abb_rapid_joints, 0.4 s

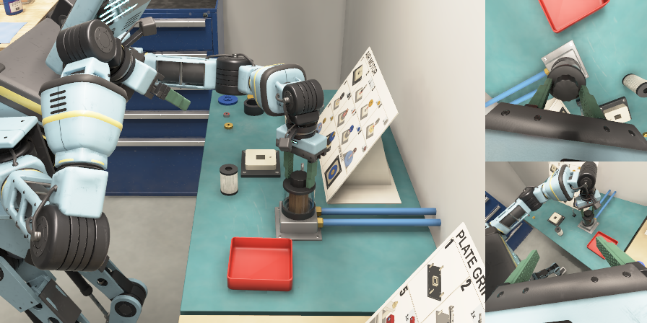R joints 123 48 -32 126 -66 92 35, 338 -143 432, 35 65 -68, 84 -54 -9, 110. L joints 112 9 -73 65 -100 103 113, 592 44 139, 0 0 -100, -84 54 0, 53. Torso joints 413. Base. Camera 678 -1134 925, -16 83 -53, 98 18 -1
T_ROB_R: MoveAbsJ [122.9,48.2,-32.2,125.9,-66.0,92.1,35.4], vmax, fine, tool0;
T_ROB_R: g_MoveTo 110.0;
T_ROB_L: MoveAbsJ [112.4,8.8,-73.5,65.5,-100.0,102.7,112.6], vmax, fine, tool0;
T_ROB_L: g_MoveTo 53.0;
Set_torso [413.3];
Set_base [0.0,0.0,0.0];

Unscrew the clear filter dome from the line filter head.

T_ROB_L: MoveAbsJ [113.6,8.7,-75.6,64.4,-97.6,101.8,61.3], vmax, fine, tool0;
Set_base [-0.2,0.1,0.0];
